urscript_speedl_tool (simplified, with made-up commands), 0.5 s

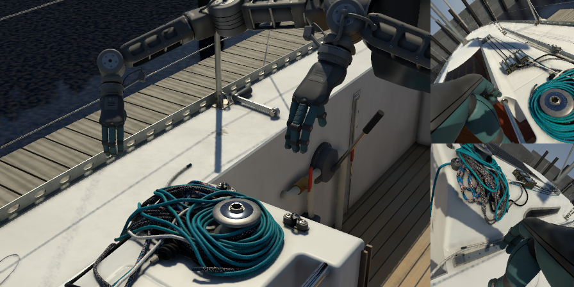R -275 812 1527, 0 100 -2, 5 -2 -100, 56, tips 15 12 124, 21 82 125, 4 82 125, -12 83 122. L 166 564 1102, 0 100 0, 61 0 79, 96, tips 15 12 123, 21 -106 124, 4 -106 125, -13 -107 122. Base. Camera 1056, -1 47 88, 100 2 0

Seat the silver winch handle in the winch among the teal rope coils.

right: speedl(in_tool([0.000, 0.000, 0.000, 0.00, 0.00, 0.00]), a=5)
right: rq_move(107)
right: set_thumb([0.000, 0.000, 0.000])
right: set_index([0.000, 0.000, 0.000])
right: set_middle([0.000, 0.000, 0.000])
right: set_ring([0.000, 0.000, 0.000])
left: speedl(in_tool([0.000, 0.000, 0.000, 0.00, 0.00, 0.00]), a=5)
left: rq_move(0)
left: set_thumb([0.000, 0.000, 0.000])
left: set_index([0.000, 0.000, 0.000])
left: set_middle([0.000, 0.000, 0.000])
left: set_ring([0.000, 0.000, 0.000])
set_base([-0.164, -0.003, -0.341])
